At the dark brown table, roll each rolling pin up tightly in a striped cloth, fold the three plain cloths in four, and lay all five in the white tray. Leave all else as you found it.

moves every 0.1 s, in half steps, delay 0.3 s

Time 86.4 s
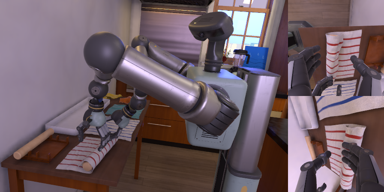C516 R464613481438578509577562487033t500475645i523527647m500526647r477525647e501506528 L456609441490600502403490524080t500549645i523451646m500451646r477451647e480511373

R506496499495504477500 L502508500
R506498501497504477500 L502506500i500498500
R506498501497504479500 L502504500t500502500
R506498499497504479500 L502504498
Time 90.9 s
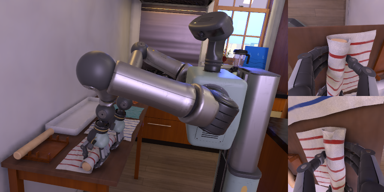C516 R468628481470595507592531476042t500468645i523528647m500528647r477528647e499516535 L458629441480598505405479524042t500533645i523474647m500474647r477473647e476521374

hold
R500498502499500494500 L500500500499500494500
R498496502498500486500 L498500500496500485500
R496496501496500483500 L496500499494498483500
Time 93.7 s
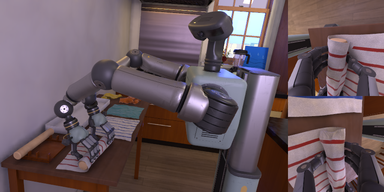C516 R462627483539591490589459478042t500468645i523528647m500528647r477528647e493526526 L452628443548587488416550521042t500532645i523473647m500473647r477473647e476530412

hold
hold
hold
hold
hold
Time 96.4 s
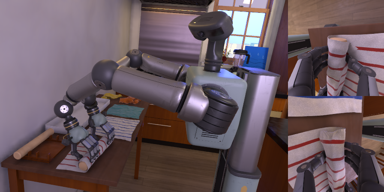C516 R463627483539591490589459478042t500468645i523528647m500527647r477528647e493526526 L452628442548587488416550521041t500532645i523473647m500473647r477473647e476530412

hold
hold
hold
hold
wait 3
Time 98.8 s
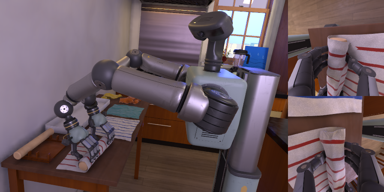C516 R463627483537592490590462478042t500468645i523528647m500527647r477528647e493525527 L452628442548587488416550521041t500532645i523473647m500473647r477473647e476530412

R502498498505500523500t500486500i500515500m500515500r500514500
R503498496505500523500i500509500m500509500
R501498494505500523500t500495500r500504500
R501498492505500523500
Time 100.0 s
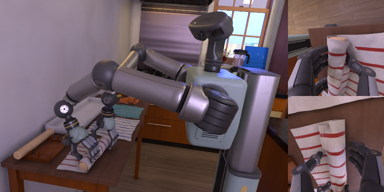C516 R461627477485599503596515476070t500456645i523542647m500543647r477543647e498518533 L452628442548587487416550521041t500532645i523472647m500473647r477473647e476530412

hold
hold
hold
hold
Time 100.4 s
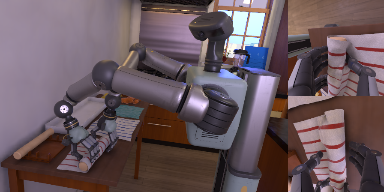C516 R461627475480598505595521476070t500456645i523542647m500543647r477543647e497517530 L452628442548587487416550521041t500532645i523472647m500473647r477473647e476530412

R502500500
hold
R500500498
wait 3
R504500499501500504500t500503500i500498500m500498500r500498500
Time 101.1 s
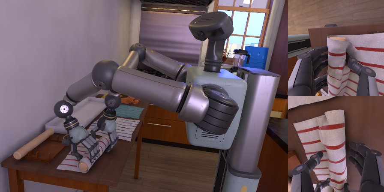C516 R461627475480598505595521476070t500456645i523542647m500543647r477543647e497518530 L452628442548587487416550521041t500532645i523472647m500473647r477473647e476530412

R506500499501500508500t500506500i500494500m500494500r500494500
R506500499503500508500t500509500i500491500m500491500r500491500
R506500499503500508500t500511500i500489500m500489500r500489500
R506500499503500510500t500512500i500488500m500488500r500488500
R506500499503500508500t500512500i500488500m500488500r500488500
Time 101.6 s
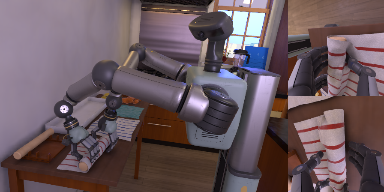C516 R461627475476597505594524476064t500459645i523539647m500540647r477540647e497517529 L452628442548587487416550521041t500532645i523472647m500473647r477473647e476530412

R504498499501500504500t500503500i500498500m500499500r500498500e499496492
Rt500509498i500496499m500497499r500496499e501496496
Rt500515496i500493498m500494498r500493498
Rt500516496i500492498m500492498r500492498
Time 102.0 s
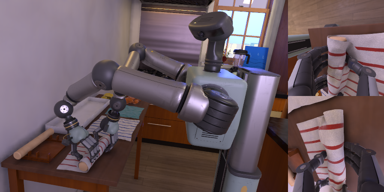C516 R462628475470595507592531477043t500467646i523528647m500528647r477528647e496517528 L452628442548587487416550521041t500532645i523472647m500473647r477473647e476530412

hold
hold
hold
Rr500492498
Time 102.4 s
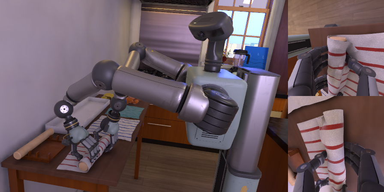C516 R462628475470595507592531477042t500468645i523528647m500528646r477529647e496516528 L452628442548587487416550521041t500532645i523472647m500473647r477473647e476530412

hold
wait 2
R502496498 L504500497503500510500
L504500497505500523500t500489497i500506498m500505498r500505498
L504498497506498527500t500501500i500496500m500495500r500495500
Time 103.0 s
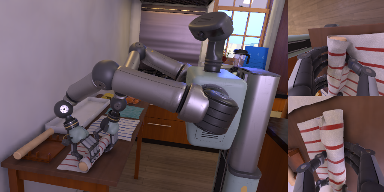C516 R462628475470595507592531477042t500469645i523528647m500528646r477529647e496516528 L452628442548587487416550521041t500532645i523472647m500473647r477473647e476530412

L502498498506498527500t500511500i500486500m500486500r500485500
L500498500506500527500t500514500i500484500m500484500r500483500
R502500500 L500496502508500527500t500514500i500487499
L502492502508500527500t500508500i500494499
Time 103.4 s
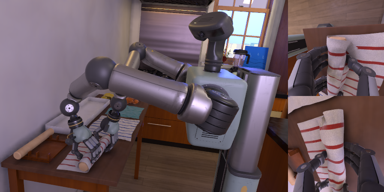C516 R462627474470595507592531477042t500469645i523528647m500528646r477529647e496516528 L453628442533594491409534523047t500533645i523468647m500468647r477469647e473526396

L502488500506500527500r500498500
L504484501507500525500t500501500
L504478501507500525500
L506464499506500527500
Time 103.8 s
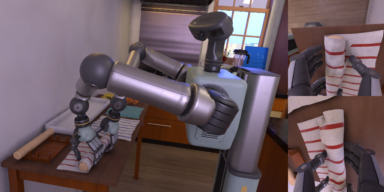C516 R462627474470595507592531477042t500469645i523528647m500528646r477529647e496516528 L452627442513599496404513524071t500545645i523456646m500456647r477456646e474522385

L506458499507500525500e514466470
L504470499504500515500
L502490500501500504500
L502500500
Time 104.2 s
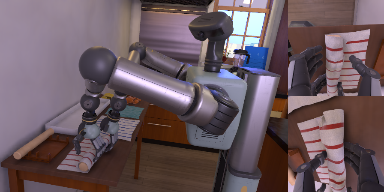C516 R462627475470595507592531477042t500469645i523528647m500528646r477529647e496516528 L452621442493600501403493524071t500545645i523456646m500456647r477456647e477516377

hold
hold
R500498500499500492500 L502496500500500502500
R496498501496500483500 L502492500499500504500
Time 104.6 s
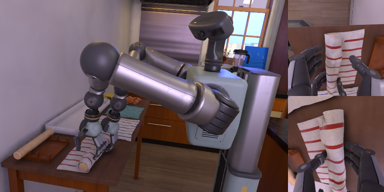C516 R462627474470595507592530477042t500469645i523528647m500528646r477529647e496516528 L452620442491600502403491524071t500545645i523456646m500456647r477456647e477515376

R494498501494500481500 L502492500499500506500
R496498501494500481500 L502492500501498506500
R496498501494500481500 L502490498501498506500
R494498501494500481500 L502490498
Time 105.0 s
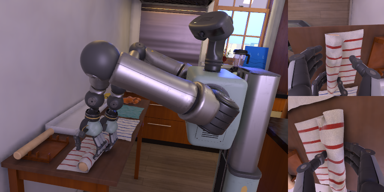C516 R461627475480598505595521476042t500469645i523528647m500528646r477529647e497517530 L452619442489599502404489524071t500545645i523456646m500456647r477456647e477515376

R496498501494500481500 L502492500501500504500
R496500501494500481500 L502492500501500506500
R496500501495500479500 L502492500499500506500
R496498501495500479500 L502492498499500504500
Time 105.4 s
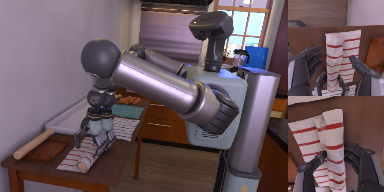C516 R460627475494600501597506476041t500469645i523528647m500528646r477529647e496519531 L452617442485599503404485523071t500545645i523456646m500456647r477456647e478514375

R496500501494500481500 L502492498501500504500
R496500501496500481500 L502490500501498506500
R494500501496500481500 L502490500501498506500
R494500501494500481500 L502492500499500506500
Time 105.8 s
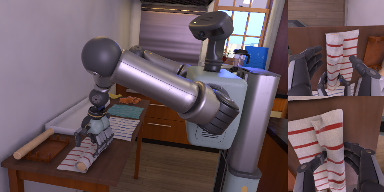C516 R459627475510599497596490476041t500469645i523528647m500528646r477529647e495521529 L452616442482598503405481523071t500545645i523456646m500456647r477456647e478512375

R496500501494500481500 L502492500499500504500
R496500503494500481500 L502492500501500504500
R496500503494500481500 L502492498501500506500
R496500501496500481500 L502492498
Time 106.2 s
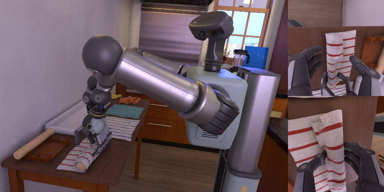C516 R458627475524597494594475476041t500469645i523528647m500528646r477529647e493524524 L452614442478597503405478523071t500545645i523456646m500456647r477456647e479511375

R500500500497500490500 L502494500500500502500
R502500500
hold
R504500501500500500500
